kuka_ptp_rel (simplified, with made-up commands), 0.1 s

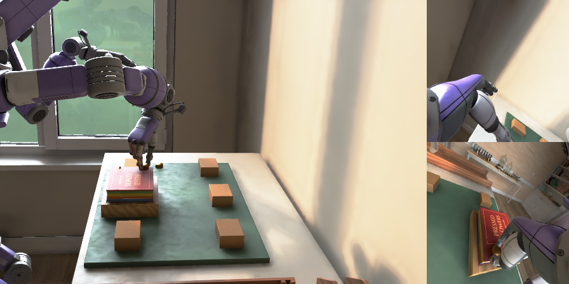R joints 132 17 -117 76 -68 107 8, 500 -136 104, 0 0 -100, -70 -72 0, 9, tips 15 30 124, 15 64 125, 7 44 63, -10 43 55. L joints 49 45 23 127 68 -79 73, 504 267 309, 39 -80 -45, -90 -44 0, 96, tips 15 12 123, 21 -106 124, 4 -106 125, -13 -107 122. Torso joints 378. Base. Camera 262 -1482 625, 30 90 -31, 95 -30 5

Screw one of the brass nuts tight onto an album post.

R: PTP_REL {A1 -0.79, A2 0.75, A3 0.71, A4 -2.44, A5 3.45, A6 -0.40, A7 6.41}
R: GRIP(0.0)
R: SET_thumb({thumb_x 0.0, thumb_y -1.3, thumb_z 0.4})
R: SET_index({index_x 0.0, index_y 1.7, index_z 0.7})
L: PTP_REL {A1 -0.05, A2 -0.01, A3 0.07, A4 -0.02, A5 0.04, A6 0.01, A7 -0.05}
